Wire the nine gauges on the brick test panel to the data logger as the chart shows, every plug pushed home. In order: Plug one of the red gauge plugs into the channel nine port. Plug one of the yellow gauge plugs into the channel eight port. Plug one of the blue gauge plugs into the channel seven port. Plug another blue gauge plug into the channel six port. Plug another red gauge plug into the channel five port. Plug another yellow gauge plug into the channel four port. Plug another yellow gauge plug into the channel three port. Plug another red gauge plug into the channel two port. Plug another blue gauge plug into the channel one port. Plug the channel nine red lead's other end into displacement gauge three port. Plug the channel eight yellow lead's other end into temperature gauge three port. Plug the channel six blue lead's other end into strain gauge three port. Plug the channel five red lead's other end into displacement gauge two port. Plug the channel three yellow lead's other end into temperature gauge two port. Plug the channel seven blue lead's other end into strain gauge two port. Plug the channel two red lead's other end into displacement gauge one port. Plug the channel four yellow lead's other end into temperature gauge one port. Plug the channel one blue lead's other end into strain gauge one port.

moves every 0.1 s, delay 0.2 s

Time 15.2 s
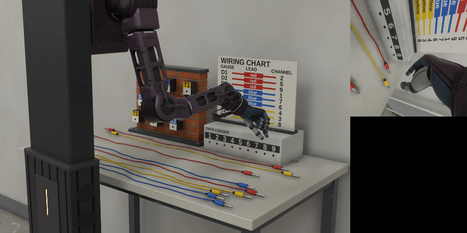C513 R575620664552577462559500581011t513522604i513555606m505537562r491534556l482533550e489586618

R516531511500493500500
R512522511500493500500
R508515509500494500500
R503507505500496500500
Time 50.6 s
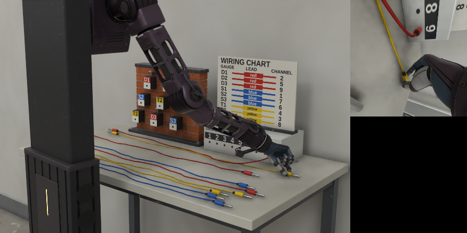C513 R594647654550577459563500577006t512526604i513553605m506537562r492534556l482533550e509579624

Rt500502499i500498499
Rt501507498i501493498m500500499r500500499l500500499
Rt501511496i502488496m500500497r500500497l500500498
Rt501513495i502487495l501500498
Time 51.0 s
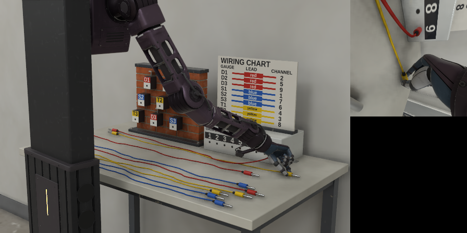C513 R594647655550576459563500577004t512527605i513551606m506537562r492534556l482533550e509579624

Rt502514496i503486495m500500497l501500498
Rm500500497r500500498l501501498
Ri502487495r500500498l500500498
Rm500500497r500500498l500500498
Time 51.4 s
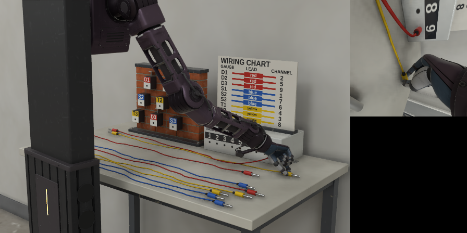C513 R594647654550576459563500577002t512529604i514550605m506537559r492534553l483533547e509579624

Rr500500498l500500498
hold
Rm500500498r500500498l500501498
R499500500
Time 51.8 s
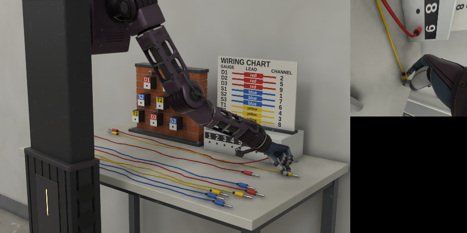C513 R594647654550576459563500577002t512529604i513550605m506537556r492534550l482533545e509579624

hold
Rm500501498r499501499l500501499
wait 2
R498495498t502514495r500501499
R495488496500499500500
R490479494496490499500
R483474494491480499500
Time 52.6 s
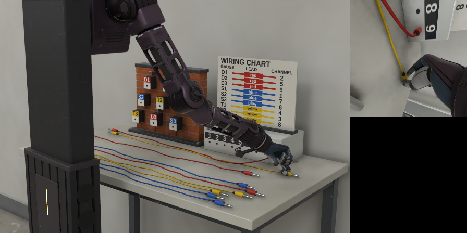C513 R594647654550577459563500577002t512529604i513550605m506538553r491535548l482535543e508579624

R475474496487473499500
R469477499486471500500
R466482503486471500500
R464487507486471500500
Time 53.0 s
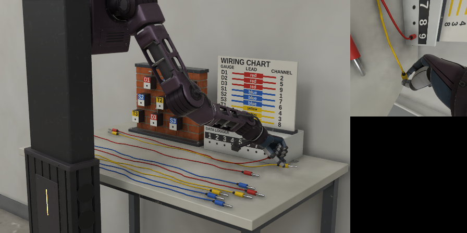C513 R589638652559572463546508588002t512529604i513550605m506538553r492535547l482535543e507576607

R465493513487471500500
R467498517487471500500
R471503522487471500500
R476507526486471499500
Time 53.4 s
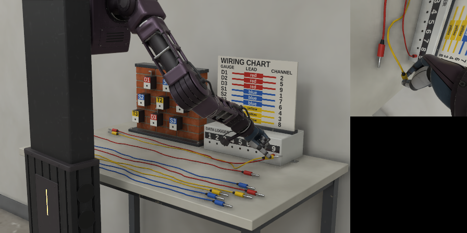C513 R576633654572565476510525596002t512529604i513550605m506538553r492535547l482535543e511568593

R486511530487471499500
R494513532487471500500
R503514531486471500500
R508513528486471500500
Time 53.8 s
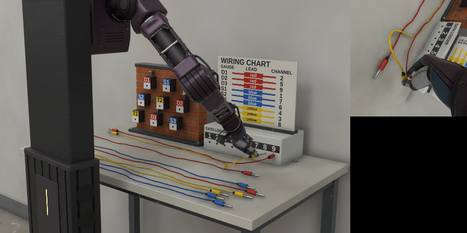C513 R566635664579561493475541588002t512529604i513550605m506538553r492535547l482535543e518563594

R511510521487472500500
R510506513488473500500
R506502506492482500500
R502500502496492500500
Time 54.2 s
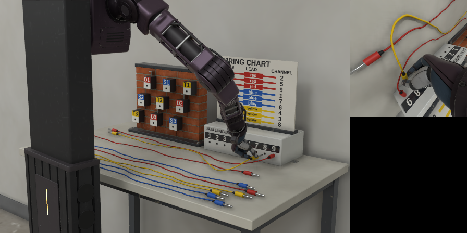C513 R568640675578561513446556563002t512529604i513550605m506538553r492535547l482535543e530558608

hold
R498499500
hold
hold
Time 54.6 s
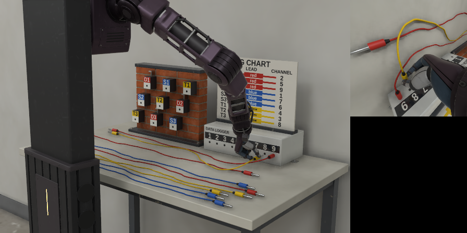C513 R570641677576562520438560550002t512529604i513550605m506538553r492535547l482535543e535554613

hold
R500499502
R501499504500501500500
R502498506
R502498506500501500500
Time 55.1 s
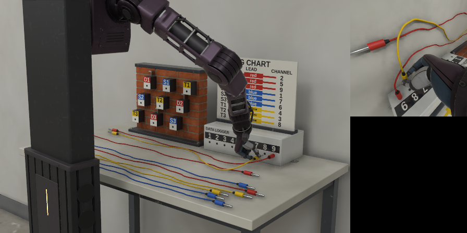C513 R571641677576562520438560550002t512529604i513550605m506538553r492535547l482535543e535554613

R502499506500501499500
R503499506
R503500505
R504499505t503514495r500501499
